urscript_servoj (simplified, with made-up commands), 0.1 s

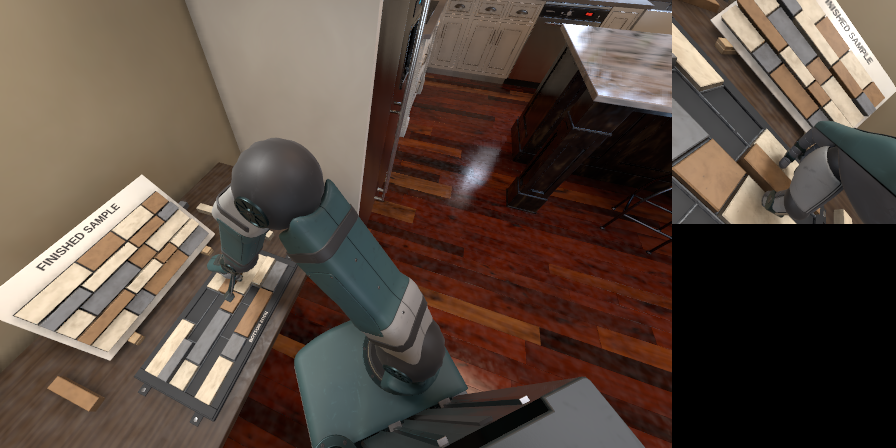R joints -41 32 124 -14 -10, 434 339 861, 9 -7 -99, 65 76 0, 21, tips 15 21 124, 15 73 125, 7 43 70. Torso joints 629. Base. Camera 10 149 1573, 57 -20 -80, -33 -94 0
servoj([-0.7194, 0.5661, 2.1602, -0.2412, -0.1826])
rq_move(199)
set_thumb([0.015, 0.021, 0.124])
set_index([0.015, 0.073, 0.125])
set_middle([0.007, 0.043, 0.070])
set_torso([0.629])
set_base([0.000, 0.000, 0.0000])

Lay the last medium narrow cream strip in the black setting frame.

set_index([0.015, 0.072, 0.125])
set_middle([0.006, 0.043, 0.073])
set_base([0.000, 0.000, 0.0002])
